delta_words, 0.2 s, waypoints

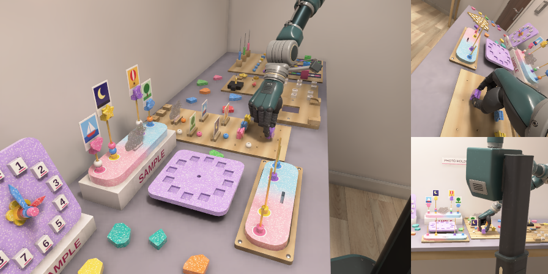R 185 393 686, 7 100 -6, -57 -1 -82, 8, tips 15 29 125, 15 61 126, 7 45 63, -11 43 56, -22 42 51. Base. Camera 1255, 0 52 86, 100 -1 0

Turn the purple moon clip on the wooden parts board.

R down 1 away 1 tipright 1 close 8t501514496i502486496m500500500r500500500l500500500 B500500500
